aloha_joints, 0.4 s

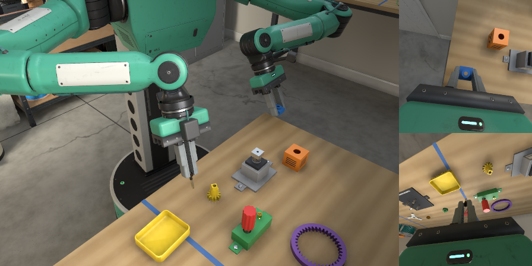R joints 88 55 -88 111 -112 82 -122, 621 -288 150, 37 -7 -92, 3 100 -7, 9. L joints 73 36 -88 128 -136 98 99, 506 117 77, 49 9 -86, 18 -98 0, 29. Torso joints 605. Base. Camera 1026 -559 630, -63 47 -62, 59 81 0
[1.273, 0.625, -1.529, 2.239, -2.367, 1.719, 1.730, 0.26, 1.544, 0.964, -1.538, 1.940, -1.947, 1.433, -2.129, 0.08, 0.605, 0.000, 0.000, 0.000]

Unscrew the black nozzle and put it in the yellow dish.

[1.274, 0.625, -1.527, 2.237, -2.364, 1.719, 1.728, 0.18, 1.461, 1.135, -1.589, 1.974, -2.152, 1.239, -1.987, 0.05, 0.604, 0.000, 0.000, 0.000]
